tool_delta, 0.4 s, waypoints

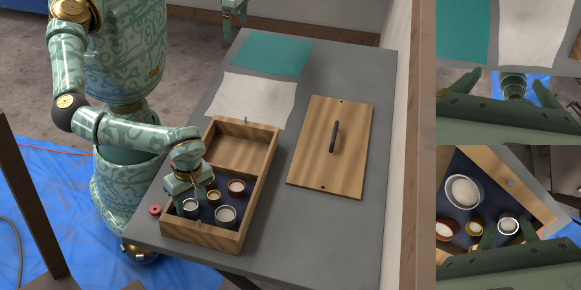R -79 896 746, 0 100 1, -81 0 -58, 47. L 48 745 1359, -1 100 -1, -44 -1 -90, 110. Base. Camera 952, -1 68 73, 100 1 0

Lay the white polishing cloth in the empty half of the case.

R498497471500500499499 L504498506500500507466 B500500500
